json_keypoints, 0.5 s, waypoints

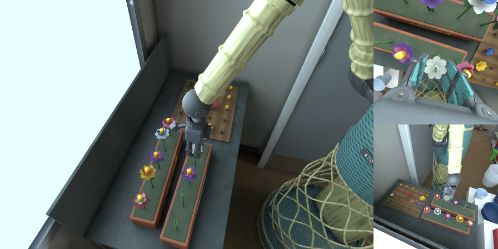R 686 -222 212, 1 -1 -100, -47 -88 0, 45. Base. Camera 808 222 912, -13 -62 -78, -97 22 -2
{"arm": {"points": [684.8, -221.3, 331.9, 701.3, -193.6, 211.8, 670.4, -250.9, 212.0]}, "base": [0.0, 0.0, 0.000]}

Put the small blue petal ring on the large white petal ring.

{"arm": {"points": [684.9, -220.8, 331.8, 706.0, -184.4, 211.7, 665.7, -259.1, 211.9]}}
